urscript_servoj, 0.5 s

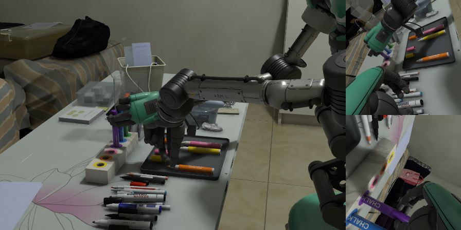R joints 51 10 -46 84 -33 -36 -20, 727 -14 576, 86 -41 -31, 42 91 -3, 15, tips 15 32 124, 24 63 125, 7 63 125, -10 43 56, -22 42 51. L joints 74 70 -64 108 94 -48 -38, 547 214 576, 1 -1 -100, -44 90 -2, 24, tips 15 -28 124, 24 -67 125, 6 -66 125, -10 -41 66, -22 -39 60. Torso joints 36. Base. Camera 415 1120 1016, 13 -93 -35, -99 -14 0
servoj([0.8912, 0.1750, -0.8106, 1.4712, -0.5721, -0.6346, -0.3575]) # right
rq_move(214) # right
set_thumb([0.015, 0.032, 0.124]) # right
set_index([0.024, 0.063, 0.125]) # right
set_middle([0.007, 0.063, 0.125]) # right
set_ring([-0.010, 0.043, 0.056]) # right
set_little([-0.022, 0.042, 0.051]) # right
servoj([1.2843, 1.2138, -1.1168, 1.8830, 1.6440, -0.8330, -0.6545]) # left
rq_move(192) # left
set_thumb([0.015, -0.028, 0.124]) # left
set_index([0.024, -0.067, 0.125]) # left
set_middle([0.006, -0.066, 0.125]) # left
set_ring([-0.010, -0.041, 0.066]) # left
set_little([-0.022, -0.039, 0.060]) # left
set_torso([0.036])
set_base([0.000, 0.000, 0.0000])

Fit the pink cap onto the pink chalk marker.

rq_move(193) # right
set_thumb([0.015, 0.028, 0.124]) # right
set_index([0.024, 0.067, 0.125]) # right
set_middle([0.007, 0.067, 0.125]) # right
set_ring([-0.010, 0.041, 0.060]) # right
set_little([-0.021, 0.040, 0.055]) # right
rq_move(191) # left
set_little([-0.021, -0.039, 0.059]) # left
set_base([0.000, 0.000, 0.0003])
